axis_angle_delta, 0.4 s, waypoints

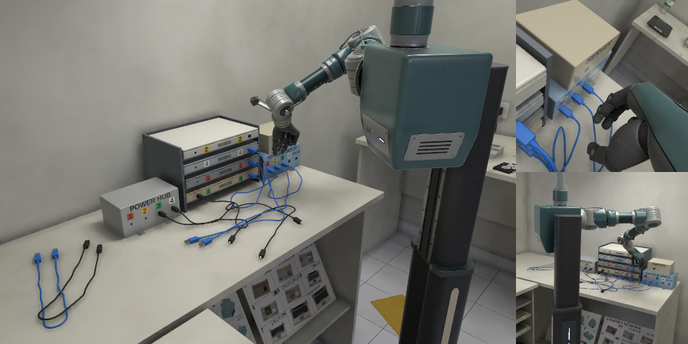R 208 -587 150, 20 -9 -98, -61 -79 -5, 25, tips 15 27 124, 24 66 125, 6 67 125, -10 39 63, -22 40 57. Base. Camera 427 785 639, -10 -92 -38, -99 11 -1

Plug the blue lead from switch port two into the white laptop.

position: 6.8 11.2 6.0; rotation: -0.02 0.03 1.00 28.9; thumb: 0.0 -0.1 0.0; index: 0.0 0.0 0.0; middle: 0.0 0.1 0.0; ring: 0.0 0.0 0.2; little: 0.1 -0.1 0.2
base: 0.0 0.0 0.0
